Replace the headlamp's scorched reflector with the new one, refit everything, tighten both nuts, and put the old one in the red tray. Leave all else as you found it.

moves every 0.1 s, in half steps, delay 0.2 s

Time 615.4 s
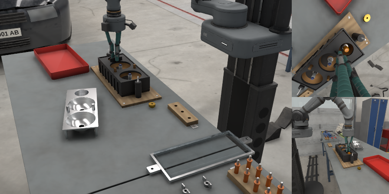C529 R463644609500600500457500590012e504528613

R500468500
R500456500
R501448497
R503444486499502498500e525476497
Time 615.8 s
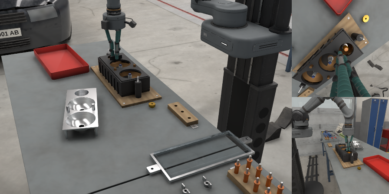C529 R463641609499600500457500590011e506526613

R506446470499506498500
R511464443500510500500
R517484413500512500500
R519496391499514498500
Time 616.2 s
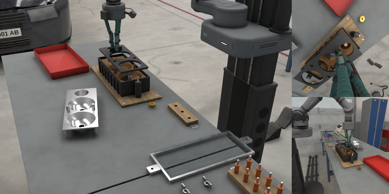C529 R464628605500600500460500591011e511519610

R523498378499518498500
R524498374497518499500
R523500372497518499500
R524500374497520499500e502510431
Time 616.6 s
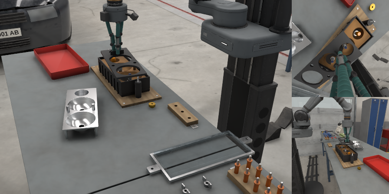C529 R468627581500600501471499596011e512518595

R524500374498520501500e506512430
R525498373498518501500e504514426
R525498371497518499500
R523500372497518499500
